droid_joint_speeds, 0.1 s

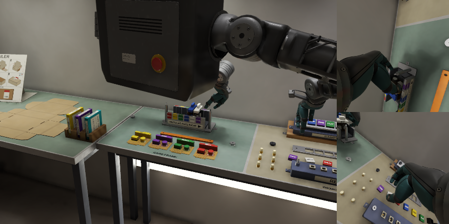R joints -16 82 -11 127 49 -40 29, 424 -327 173, 0 0 -100, 94 35 0, 36, tips 15 21 124, 24 72 125, 6 73 125, -10 40 66. L joints 83 18 -114 96 50 -85 64, 497 91 135, -14 57 -81, -94 17 28, 36, tips 15 -12 124, 15 -81 126, 6 -44 74, -10 -40 65. Torso joints 441. Base. Camera -686 -541 650, 74 55 -38, 60 -80 0

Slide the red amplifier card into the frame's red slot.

[0.01, -0.01, 0.00, 0.00, 0.00, -0.01, 0.00, 0.62, 0.000, 0.000, 0.000, 0.000, 0.000, 0.000, 0.000, 0.000, 0.000, 0.000, 0.000, 0.000, -0.12, 0.44, 0.18, 0.40, 0.05, 0.81, -0.40, 0.63, 0.000, 0.000, 0.000, 0.000, 0.000, 0.000, 0.000, 0.000, 0.000, 0.000, 0.000, 0.000, 0.000, 0.000, 0.000, 0.00]
